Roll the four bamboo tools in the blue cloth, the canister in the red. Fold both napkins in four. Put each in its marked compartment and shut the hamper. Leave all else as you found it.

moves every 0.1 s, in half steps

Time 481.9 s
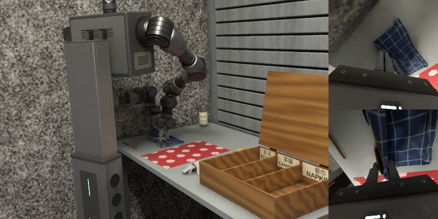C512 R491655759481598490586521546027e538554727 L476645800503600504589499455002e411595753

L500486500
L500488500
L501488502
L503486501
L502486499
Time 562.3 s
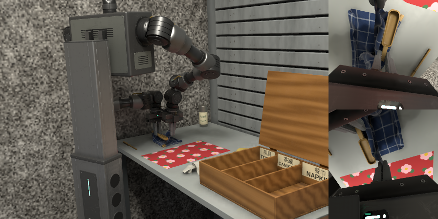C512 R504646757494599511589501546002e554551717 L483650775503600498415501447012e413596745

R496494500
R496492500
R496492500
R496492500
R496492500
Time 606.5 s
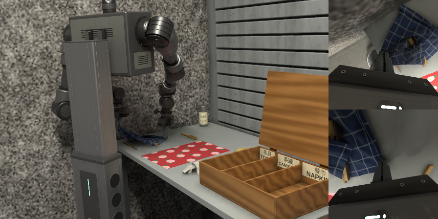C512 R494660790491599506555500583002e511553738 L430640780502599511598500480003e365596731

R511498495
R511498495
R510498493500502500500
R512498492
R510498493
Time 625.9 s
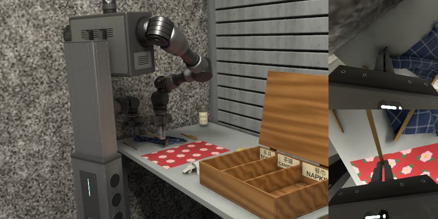C512 R490646739500600500584500554008e544554723 L450658794503599510596500472003e387599741

R492510486500488500500
R491512484500490500500
R490514483500490500500
R487518482500490500500
R487522480500490500500
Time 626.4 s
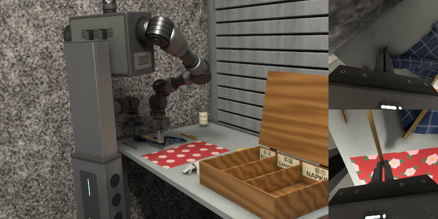C512 R488649735500600500578500562008e543557721 L450658794503599510596500472003e387599741

R487522480500492500500
R484522479500494500500
R484520479500494500500
R482518475
R482514475500496500500
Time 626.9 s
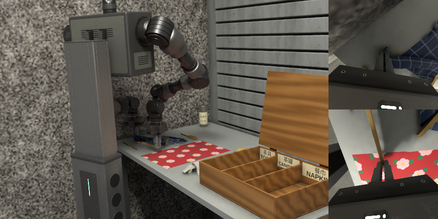C512 R483655728500600500574500567008e540562719 L450658794503599510596500472003e387599741

R481510478
R482506480
R486502484
R491502489
hold
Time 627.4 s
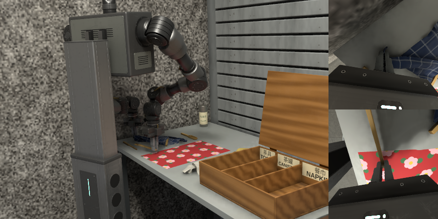C512 R480656724500600500574500568008e537565718 L450658794503599510596500472003e387599741

hold
R500500500
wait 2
R507498490
R513496481
R525496472e528494483
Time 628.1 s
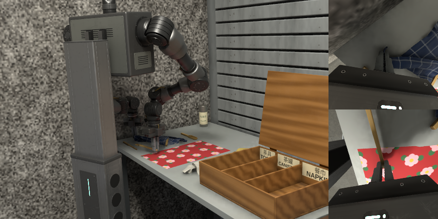C512 R481656722500600500574500568008e538566717 L450658794503599510596500472003e387599741

R530496465e534492478
R531494462e537494475
R533496461500504500500e537498470
R535500465500508500500e539498465
R535502465500510500500e539498461
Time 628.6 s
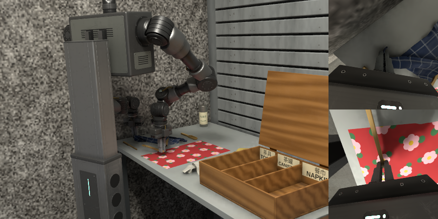C512 R490655712500600500576500565008e548564710 L450658794503599510596500472003e387599741

R535502465500512500500e539498459
R537504464500514500500e538498457
R536504467500516500500e539496454
R536504467500514500500e538494452
R536504467500514500500e537494451
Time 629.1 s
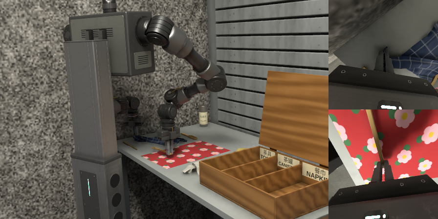C512 R498656704500600500583500556008e557563699 L450658794503599510596500472003e387599741

R536506467500514500500e535494451
R530512474500512500500e528496455
R522518481500508500500e520500461
R512520488e508504474
R505516496500502500500e501504488
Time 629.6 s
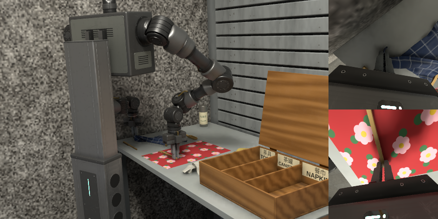C512 R505660698500600500588500548008e563563688 L450658794503599510596500472003e387599741

R500510500e500504496
Re501502497
hold
hold
R500500500500500500512
hold
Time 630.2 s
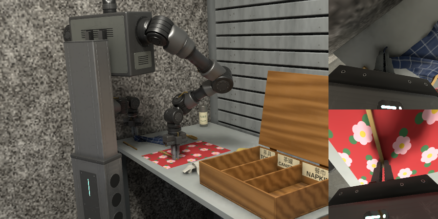C512 R505661698500600500588500548008e563564688 L450658794503599510596500472003e387599741

R498498501
hold
hold
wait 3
R501480502500500500510
R501460508
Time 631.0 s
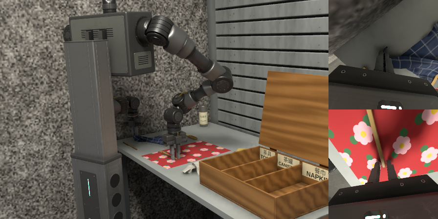C512 R505660698500600500588500548020e563563688 L450658794503599510596500472003e387599741

R500448529500504500500
R493448549500510500500e495470562
R490464570500516500500
R488482582500518500500
R489494588499520498500
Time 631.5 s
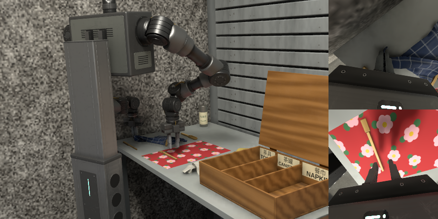C512 R504649712500600500592500539030e561557701 L450658794503599510596500472003e387599741

R489496588499520498500
R488496586500520500500
R486494587500522500500
R486496587500522500500
R487496589500520500500e467486548
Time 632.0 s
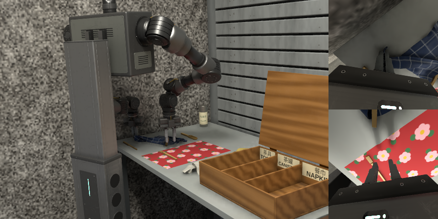C512 R500648735500600500598500521030e553555714 L450658794503599510596500472003e387599741

R489496588500520500500e464486547
R489494588502520499500e461488546
R488496586502520499500e460490542
R488496586500520500500
R489496579500520500500
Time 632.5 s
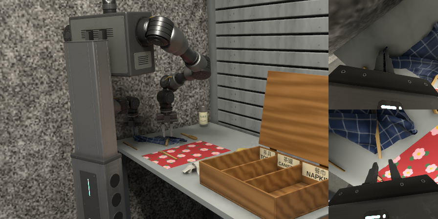C512 R497647757500600500600500503030e542552726 L450658794503599510596500472003e387599741

R490496570502516499500
R492498552502512499500
R494498536501508502500
R499498518
R501498506502502499500
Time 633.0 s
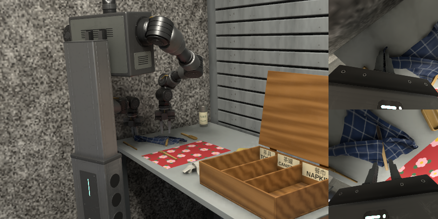C512 R495647770499600500600501493030e534551731 L450658794503599510596500472003e387599741

hold
hold
hold
R499506492500500500496
R500512485500502500500
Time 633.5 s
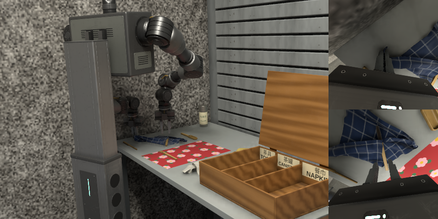C512 R495648769500600500600500492026e534551731 L450658794503599510596500472003e387599741

R498518477
R498522470500502500500
R496524467500504500500
R498526466
R498526470500504500500
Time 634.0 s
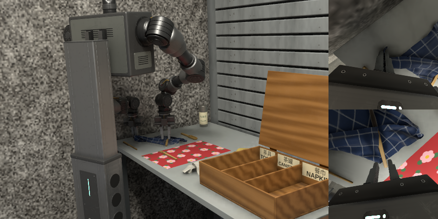C512 R495653762500600500599500489026e536556727 L450658794503599510596500472003e387599741

R498528475
R499530483
R501530493
R499524498
R497516499
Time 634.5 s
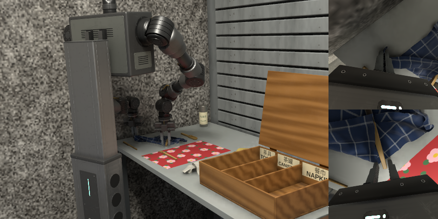C512 R495661758500600500599500488026e535561724 L450658794503599510596500472003e387599741

R500508500
hold
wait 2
R500500500500500500474
Re500494504
hold
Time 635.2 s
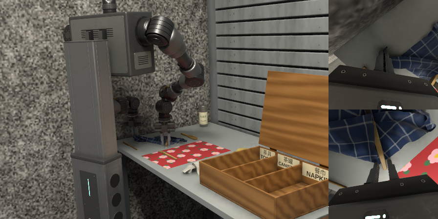C512 R495661758500600500599500488016e535561724 L450658794503599510596500472003e387599741

hold
hold
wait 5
R500496489
R497492477
R495486465
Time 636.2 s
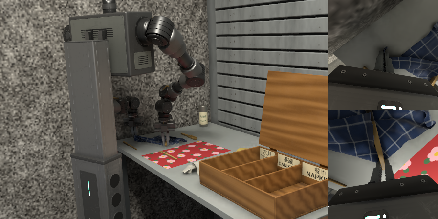C512 R494660756500600500599500488011e536561723 L450658794503599510596500472003e387599741

R494480457
R495476454
R498474455
R503478457500494500500
R507484457500488500500
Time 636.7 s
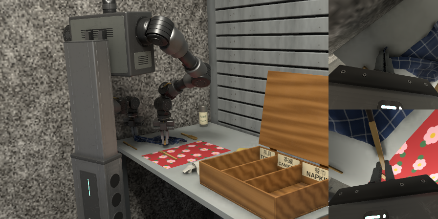C512 R494655745500600501599500490011e543561718 L450658794503599510596500472003e387599741

R513492459498484501500
R515498465498482501500e523492488
R516500467500482500500
R516500467500482500500
R518500466500482500500
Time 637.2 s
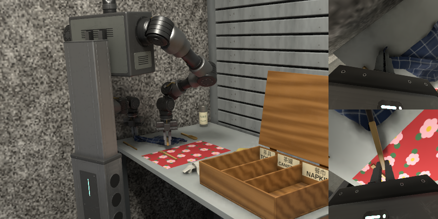C512 R497654735500600500600500505011e549559714 L450658794503599510596500472003e387599741

R516500467500484500500
R516498467500484500500
R516500467500482500500
R517500469500482500500
R515500469498482501500
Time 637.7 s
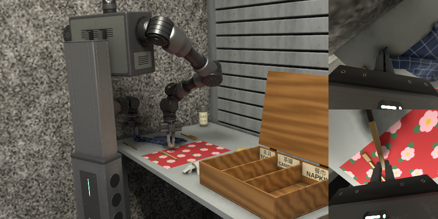C512 R502653727500600500598500521011e555559708 L450658794503599510596500472003e387599741

R516498467500482500500
R516498467500482500500
R516500467500482500500e519492483
R517500469500482500500
R516500467500482500500
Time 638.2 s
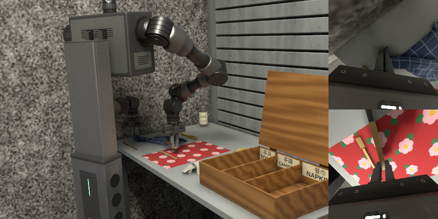C512 R505653719500600500594500535011e560557703 L450658794503599510596500472003e387599741

R518500466500484500500
R519504463500486500500
R520510461500488500500
R520514461500492500500
R518516466500496500500
